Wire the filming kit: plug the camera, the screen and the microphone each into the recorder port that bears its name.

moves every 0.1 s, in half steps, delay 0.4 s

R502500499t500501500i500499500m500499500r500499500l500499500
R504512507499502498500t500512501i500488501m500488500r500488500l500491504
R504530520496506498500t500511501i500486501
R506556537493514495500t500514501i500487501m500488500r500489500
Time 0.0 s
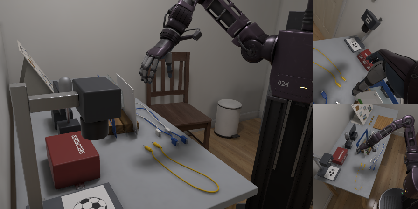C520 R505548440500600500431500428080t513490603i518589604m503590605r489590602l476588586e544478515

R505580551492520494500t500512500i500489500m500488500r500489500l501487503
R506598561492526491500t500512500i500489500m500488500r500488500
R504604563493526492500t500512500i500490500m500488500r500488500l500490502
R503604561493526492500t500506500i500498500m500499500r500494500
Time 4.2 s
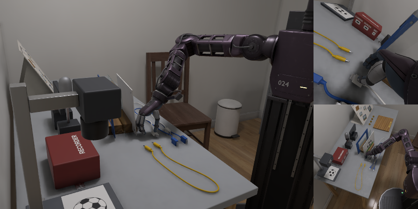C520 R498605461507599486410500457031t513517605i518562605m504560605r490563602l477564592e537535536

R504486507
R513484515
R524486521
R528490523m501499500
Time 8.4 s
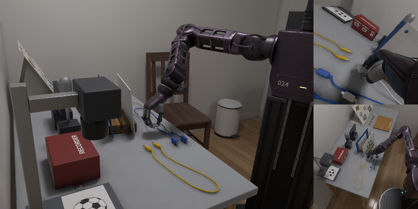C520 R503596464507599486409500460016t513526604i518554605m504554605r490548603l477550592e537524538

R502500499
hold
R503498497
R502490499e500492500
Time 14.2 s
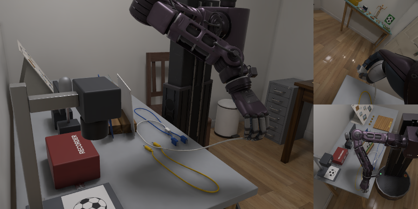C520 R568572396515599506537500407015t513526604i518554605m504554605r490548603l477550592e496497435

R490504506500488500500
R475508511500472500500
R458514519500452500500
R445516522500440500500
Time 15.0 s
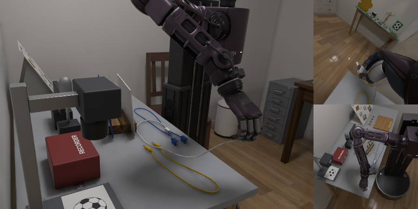C520 R562574399513599509556500417016t513526604i518554605m503554605r490548603l477550592e496490437

R435516526501430502500
R435514526500430500500
R435514526500432500500
R436514524500432500500
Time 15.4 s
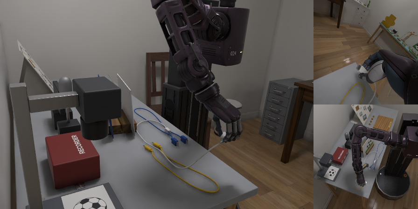C520 R549577403507599513587500450016t513526604i518554605m503554605r490548603l477550592e503479437

R433516524500430500500
R435514523500430500500
R433514524500430500500
R433514524500430500500
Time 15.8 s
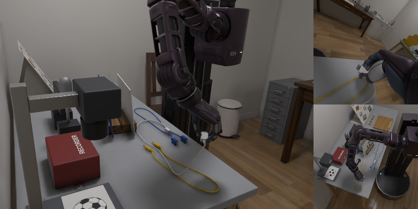C520 R536580407501599514600499494016t513526604i518554605m503554605r490548603l477550592e505480434

R432516523500430500500
R432516523500432500500
R432516523501432502500
R433514524501432502500t501520493
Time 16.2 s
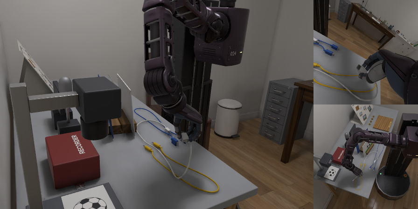C520 R523583411495599513592499540016t513526604i518554605m503554605r490548603l477550592e505485432

R433516524500430500500
R432516523500430500500
R432518523498430501500
R431518521500432503500e509504492
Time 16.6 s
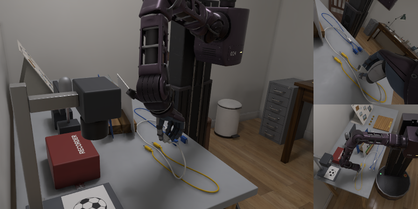C520 R509586416490599510564499577016t513526604i518554605m503554605r490548603l477550592e504490430

R431518521500432503500
R429520520501432502500
R429522520498430501500
R431526518498432501500
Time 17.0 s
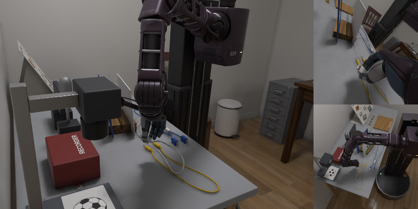C520 R495590419487599504523499597016t513525604i518554605m503554605r490548603l477550592e504492430

R441524515498444501500
R455522510501458502500
R470518505500474503500
R481514503500486503500
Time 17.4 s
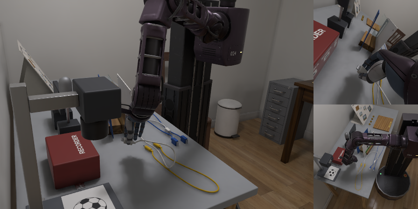C520 R481594423486599498477499597016t513525604i518554605m503554605r490548603l477550592e506492429

R493506501498496501500
R498502501
hold
hold
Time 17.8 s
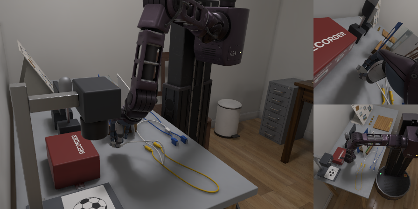C520 R473598424486599494452498588016t513525604i518554605m503554605r490548603l477550592e506494428

hold
hold
hold
hold
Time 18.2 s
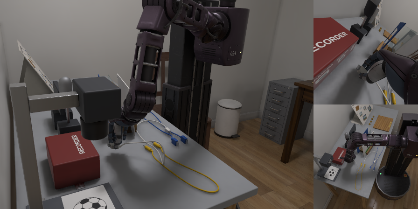C520 R472599424486599494451499587016t513525604i518554605m503554605r490548603l477550592e505495428

hold
hold
hold
hold
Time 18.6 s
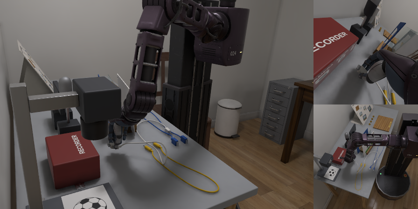C520 R472599424486599494452499588016t513525604i518554605m503554605r490548603l477550592e505495428

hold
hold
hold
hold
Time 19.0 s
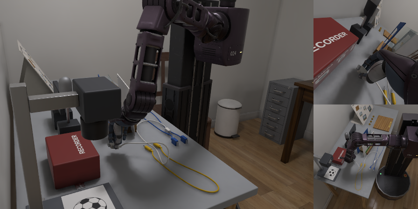C520 R472599424486599494452499588016t513525604i518554605m503554605r490548603l477550592e505495428

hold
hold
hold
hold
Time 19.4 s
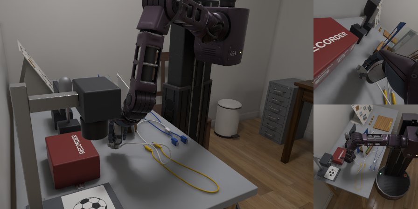C520 R472599424486599494452499588016t513525604i518554605m503554605r490548603l477550592e505495428

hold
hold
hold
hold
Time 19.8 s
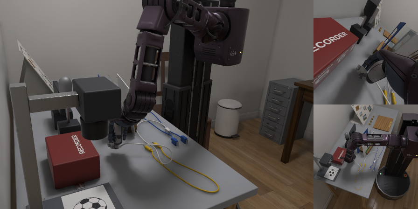C520 R472599424486599494452499588016t513525604i518554605m503554605r490548603l477550592e505495428

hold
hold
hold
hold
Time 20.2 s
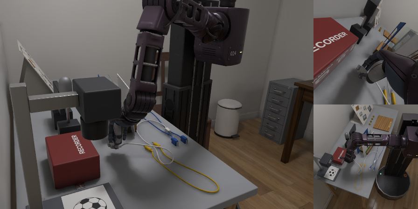C520 R472599424486599494452499588016t513525604i518554605m503554605r490548603l477550592e505495428

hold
Rt501520493m501491496
hold
R500498500
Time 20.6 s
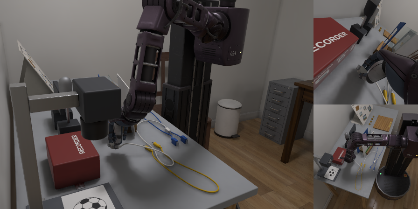C520 R472599424486599494452499588016t513525604i518554605m503554605r490548603l477550592e505495428

R493498495503500495500
R485500492508500488500
R477502489514500480500
R474502486514498474500
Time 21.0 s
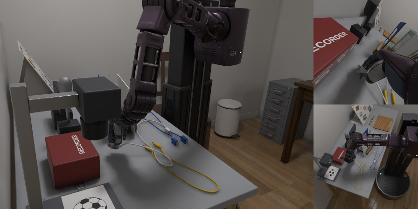C520 R472599424486599494452499588016t513525604i518553605m504554605r490548603l477550592e505495428

R470502484516498473500
R471500483516498473500
R477500486514498477500
R484500490510498484500
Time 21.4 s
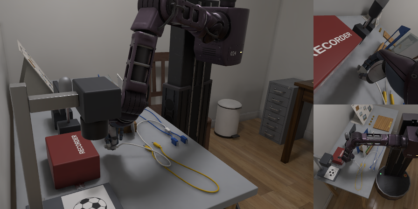C520 R469599423495600500452498587016t513525604i518553605m504554605r490548603l477550592e502497430

R488500495505500490500
R489498496
R492498497
R495498497
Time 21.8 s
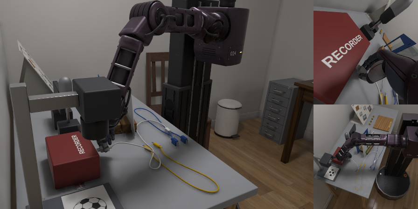C520 R464600420512599510450498587016t513525604i518553605m504554605r490548603l477550592e497505433

R496500498
R495500497
R493498495
R493498492
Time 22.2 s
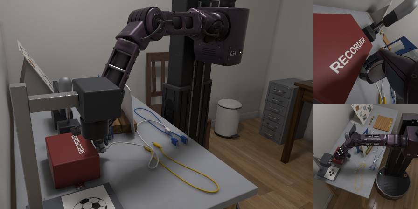C520 R462600419515598511450498587016t513525604i518553605m504554605r490548603l477550592e495509434

R494498490
R491498487
hold
R494498487t504520493i500487496
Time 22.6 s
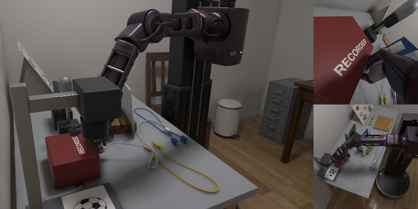C520 R460600418515598511450498587016t512525604i518553605m504554605r490548603l477550592e495511434

Rt504521492i500487496m500492497
hold
hold
hold
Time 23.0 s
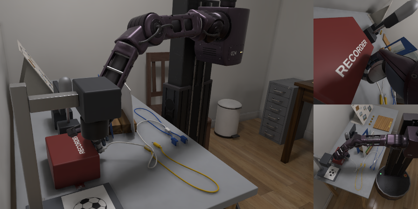C520 R460600418516598512451497587016t510526604i517554605m504555605r490548603l477550592e494514435

R494500490
hold
R492500488
hold
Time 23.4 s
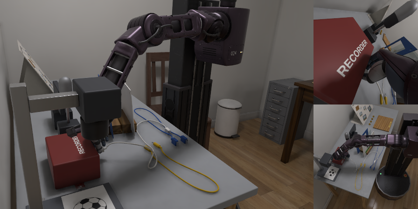C520 R460600417515598511451497587016t511527604i516555605m503555606r490548603l477550592e494514435

hold
hold
R496498493
R500498497
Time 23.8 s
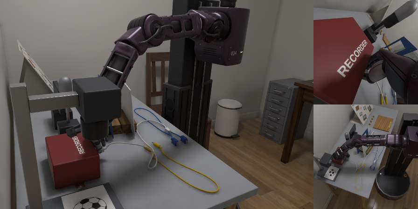C520 R460600417515598511452497587016t510527604i516555605m503556606r490548603l477550592e494515435

hold
hold
hold
R497498497t503515495i501488497m500493498
R497498497497498503500t502512496i501490497m500494498
